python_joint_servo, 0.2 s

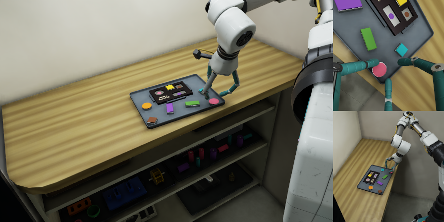R joints -23 105 35 142 -100 90 -16, 360 -345 48, 30 -30 -91, -29 -93 21, 45, tips 0 -29 200, 25 14 200, -25 14 200. Torso joints 331. Base. Camera 80 389 577, 43 -66 -61, -87 -49 -8
arm.servo_j([-0.409, 1.832, 0.610, 2.470, -1.751, 1.577, -0.271])
arm.gripper.move(0.045)
arm.move_thumb(0.000, -0.029, 0.200)
arm.move_index(0.025, 0.014, 0.200)
arm.move_middle(-0.025, 0.014, 0.200)
torso.move(0.331)
base.move(0.000, 0.000, 0.000)

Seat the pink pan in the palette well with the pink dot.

arm.servo_j([-0.421, 1.842, 0.608, 2.470, -1.756, 1.566, -0.256])
arm.move_index(0.025, 0.015, 0.200)
arm.move_middle(-0.026, 0.014, 0.200)
